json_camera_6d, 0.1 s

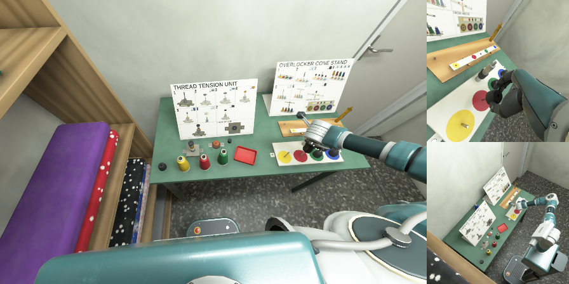R 453 23 722, 0 51 86, 94 -30 17, 30, tips 15 24 124, 23 69 125, 6 70 125, -10 43 56, -22 42 51. Base. Head -5 60. Camera 758, 0 -50 -87
{"arm": {"position": [0.453, 0.023, 0.722], "rotation": [-0.346, -0.809, 0.475, 0.938, -0.299, 0.174], "gripper": 0.030, "thumb": [0.015, 0.024, 0.124], "index": [0.023, 0.069, 0.125], "middle": [0.006, 0.070, 0.125], "ring": [-0.010, 0.043, 0.056], "little": [-0.022, 0.042, 0.051]}, "base": [0.000, 0.000, 0.000], "head": [-0.087, 1.049]}

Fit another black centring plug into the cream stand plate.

{"arm": {"position": [0.459, 0.027, 0.729], "rotation": [-0.335, -0.814, 0.475, 0.942, -0.289, 0.170], "gripper": 0.015, "thumb": [0.016, 0.034, 0.122], "index": [0.023, 0.064, 0.124], "middle": [0.006, 0.065, 0.124], "ring": [-0.010, 0.043, 0.056], "little": [-0.021, 0.041, 0.051]}, "base": [0.000, 0.000, 0.000], "head": [-0.086, 1.047]}
